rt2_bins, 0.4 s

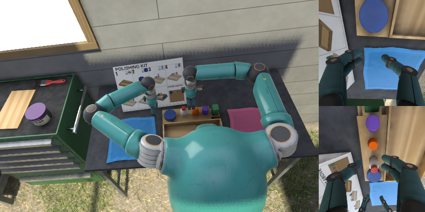R 416 49 151, 0 0 -100, -100 -1 0, 44, tips 0 -31 146, 12 30 147, -12 30 147. L 411 258 113, -1 0 -100, -100 0 1, 44, tips 0 31 145, 12 -30 146, -12 -30 147. Base. Camera -309 124 1141, 59 8 -81, -2 -99 -12

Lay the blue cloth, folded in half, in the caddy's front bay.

0 128 128 128 128 128 128 167 128 128 128 128 128 128 128 128 128 128 128 128 128 128 128 165 128 128 128 128 128 128 128 128 128 110 168 128
